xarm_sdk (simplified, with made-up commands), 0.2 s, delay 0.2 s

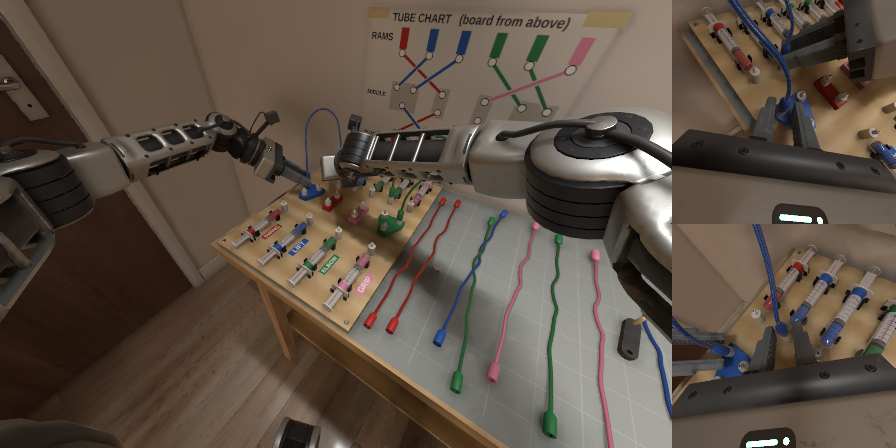R 655 128 45, 70 30 -65, 39 -92 0, 22. L 616 211 46, 30 -73 -61, -92 -38 0, 22. Base. Head 13 43. Camera 121 18 379, 71 16 -68, 22 -98 0
right.set_servo_cartesian([654.7, 127.9, 45.4, -179.6, -49.7, 22.8])
right.set_gripper_position(170)
left.set_servo_cartesian([616.1, 210.9, 46.3, 179.7, -52.5, -67.2])
left.set_gripper_position(169)
base.move(0.0, 0.0, 0.0)
head.move(12.7, 43.0)

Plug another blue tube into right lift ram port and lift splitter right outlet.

right.set_servo_cartesian([650.1, 126.3, 50.2, -179.7, -49.3, 22.8])
right.set_gripper_position(209)
left.set_servo_cartesian([615.0, 213.9, 53.1, 180.1, -52.2, -67.6])
left.set_gripper_position(208)
